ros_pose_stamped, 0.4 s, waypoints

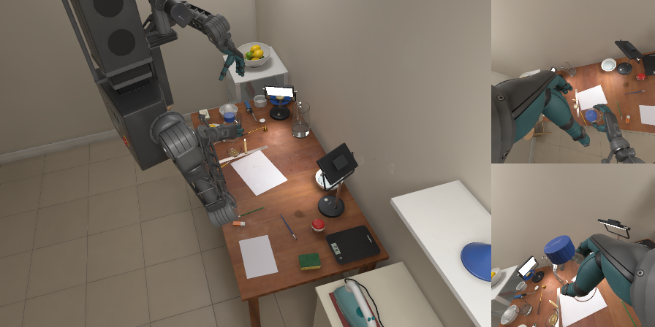R 381 47 1242, 46 67 -58, 82 -57 0, 60, tips 15 10 124, 21 83 125, 4 86 125, -13 84 122. L 402 21 1528, -31 -3 -95, -93 -21 31, 96, tips 15 12 123, 21 -106 124, 4 -106 125, -13 -107 122. Base. Camera -224 -1161 2388, 34 61 -72, 84 -54 -7
right_pose: {position: {x: 0.3812, y: 0.0475, z: 1.2419}, orientation: {x: -0.787, y: -0.414, z: -0.405, w: 0.212}}
right_gripper: {position: 0.0601}
right_thumb: {thumb_x: 0.0147, thumb_y: 0.0096, thumb_z: 0.1244}
right_index: {index_x: 0.0209, index_y: 0.0834, index_z: 0.1253}
right_middle: {middle_x: 0.0039, middle_y: 0.0859, middle_z: 0.1254}
right_ring: {ring_x: -0.0129, ring_y: 0.0837, ring_z: 0.1216}
left_pose: {position: {x: 0.4022, y: 0.0208, z: 1.5280}, orientation: {x: 0.769, y: -0.619, z: -0.113, w: 0.113}}
left_gripper: {position: 0.0960}
left_thumb: {thumb_x: 0.0150, thumb_y: 0.0120, thumb_z: 0.1231}
left_index: {index_x: 0.0211, index_y: -0.1056, index_z: 0.1242}
left_middle: {middle_x: 0.0040, middle_y: -0.1062, middle_z: 0.1253}
left_ring: {ring_x: -0.0126, ring_y: -0.1069, ring_z: 0.1215}
base: {forward: 0.0000, left: 0.0000, turn_left: 0.000}

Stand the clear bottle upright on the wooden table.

right_pose: {position: {x: 0.3810, y: 0.0471, z: 1.1416}, orientation: {x: -0.788, y: -0.414, z: -0.405, w: 0.212}}
right_gripper: {position: 0.0454}
right_thumb: {thumb_x: 0.0183, thumb_y: 0.0656, thumb_z: 0.1035}
right_index: {index_x: 0.0199, index_y: 0.0481, index_z: 0.1168}
right_middle: {middle_x: 0.0041, middle_y: 0.0661, middle_z: 0.1213}
right_ring: {ring_x: -0.0124, ring_y: 0.0744, ring_z: 0.1207}
left_pose: {position: {x: 0.4027, y: 0.0207, z: 1.4272}, orientation: {x: 0.769, y: -0.619, z: -0.112, w: 0.113}}
base: {forward: -0.0001, left: -0.0002, turn_left: 0.000}
